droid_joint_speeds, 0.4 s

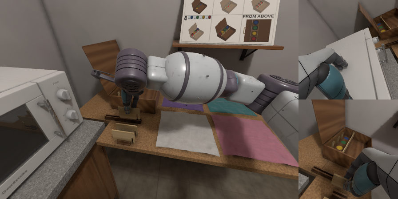R joints 119 36 -76 123 54 -102 105, 683 -15 1018, 8 19 -98, 93 -38 0, 0, tips 22 48 153, 29 68 154, 6 69 154. L joints 45 89 31 128 94 -96 38, 495 428 1213, 0 0 -100, -100 0 0, 119, tips 21 14 152, 30 -130 154, 6 -130 154. Torso joints 354. Base. Head -12 31. Camera 248 -18 1326, 84 -17 -52, -20 -98 0

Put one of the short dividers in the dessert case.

[0.09, -0.02, 0.08, -0.24, 0.09, 0.04, -0.21, 1.00, 0.000, 0.000, 0.000, 0.000, 0.000, 0.000, 0.000, 0.000, 0.000, -0.01, -0.01, -0.01, 0.01, -0.01, 0.00, 0.00, 0.00, 0.000, 0.000, 0.000, 0.000, 0.000, 0.000, 0.000, 0.000, 0.000, 0.008, 0.000, 0.000, 0.000, 0.00, 0.00]
